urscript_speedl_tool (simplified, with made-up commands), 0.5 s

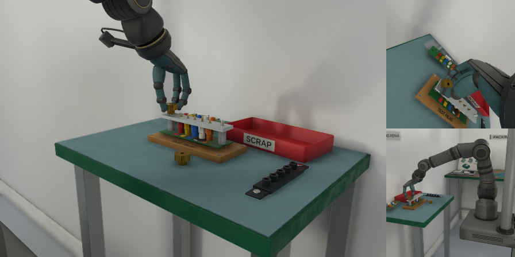R -43 134 648, -1 100 -1, 68 1 73, 18, tips 14 23 105, 21 54 106, 5 54 105. Base. Camera 206, 0 27 96, 100 0 0

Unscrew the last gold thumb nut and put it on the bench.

speedl(in_tool([-0.001, -0.001, -0.003, -0.01, -0.01, -1.76]), a=5)
rq_move(243)
set_thumb([0.000, 0.000, 0.000])
set_index([0.000, 0.000, 0.000])
set_middle([0.000, 0.000, 0.000])
set_base([0.000, 0.000, 0.000])
